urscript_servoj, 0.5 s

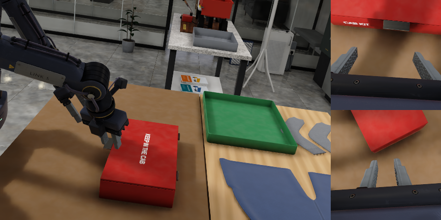R joints 22 43 30 71 -16 61 -65, 606 -207 1062, 17 42 -89, 93 -37 0, 30. L joints -65 46 -55 131 -26 -10 50, 450 115 984, 59 1 -81, 1 -100 0, 104. Torso joints 588. Base. Camera 740 -1133 1573, 0 92 -39, 99 6 13
servoj([0.3894, 0.7443, 0.5167, 1.2394, -0.2841, 1.0671, -1.1330]) # right
rq_move(186) # right
servoj([-1.1328, 0.8109, -0.9635, 2.2832, -0.4496, -0.1742, 0.8701]) # left
rq_move(14) # left
set_torso([0.588])
set_base([0.000, 0.000, 0.0000])

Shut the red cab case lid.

servoj([0.3892, 0.7448, 0.5164, 1.2383, -0.2844, 1.0674, -1.1331]) # right
servoj([-1.0957, 0.5865, -0.8938, 2.2710, -0.5332, 0.0866, 0.8253]) # left
